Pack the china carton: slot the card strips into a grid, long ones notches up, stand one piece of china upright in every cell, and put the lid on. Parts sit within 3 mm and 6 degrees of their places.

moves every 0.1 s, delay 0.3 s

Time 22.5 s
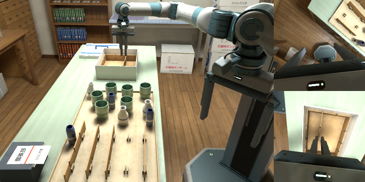C532 R483630565499600499400499505013e562571599 L562596360501600499432501573128e630554315

R487498430e453493475
R487498429e451494471
R486499429
R486499429
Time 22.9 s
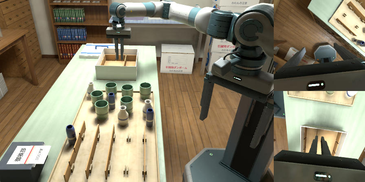C532 R479628543500600500400500504023e548569593 L562597360501600499432501573128e630554315

R487499430
R487499430
R487499430
R487499430
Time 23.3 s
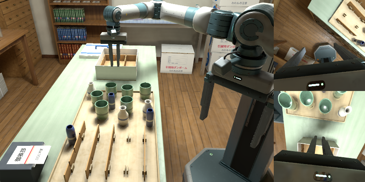C532 R474628520500600500400500504022e532567582 L562597360501600499432501573128e630554315

R487499430499499500500
R486498429
R486498429
R486498429e464493440
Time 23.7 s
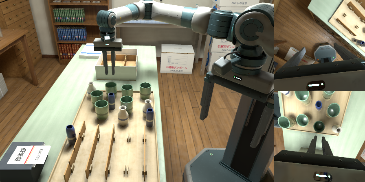C532 R470628497500600501400500504022e517564568 L562596360501600499432501573128e630554315

R487498430e467491438
R487498430
R487499430
R486498430
